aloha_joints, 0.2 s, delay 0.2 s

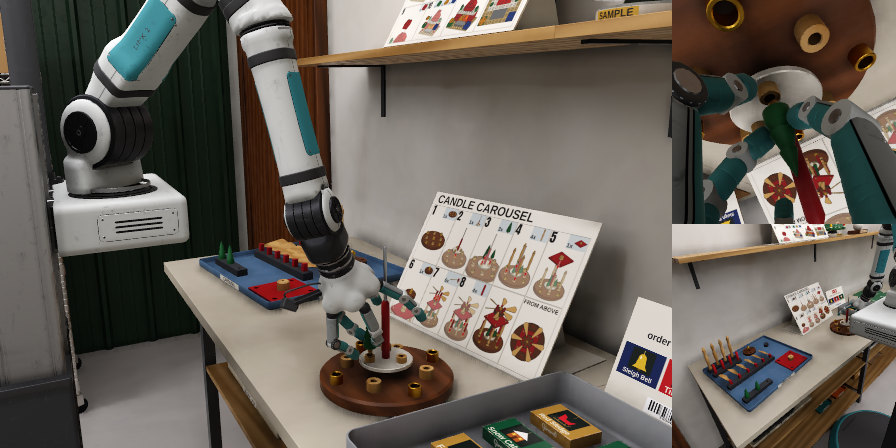R joints 48 37 129 86 24 -147, 425 -247 96, 44 13 -89, 86 24 46, 131, tips 0 -43 146, 16 -4 147, 52 72 147, -52 72 147, -14 -4 147. Torso joints 816. Base. Camera -19 -1116 506, 40 89 -22, 91 -41 -2
[0.833, 0.639, 2.256, 1.507, 0.425, -2.563, 0.83, 0.000, -0.043, 0.146, 0.016, -0.004, 0.147, 0.052, 0.072, 0.147, -0.052, 0.072, 0.147, -0.014, -0.004, 0.147, 0.816, 0.000, 0.000, 0.000]

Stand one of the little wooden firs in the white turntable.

[0.835, 0.668, 2.243, 1.542, 0.425, -2.603, 0.83, 0.000, -0.043, 0.146, 0.011, -0.003, 0.145, 0.053, 0.072, 0.146, -0.053, 0.072, 0.146, -0.009, -0.003, 0.145, 0.816, 0.000, 0.000, 0.000]
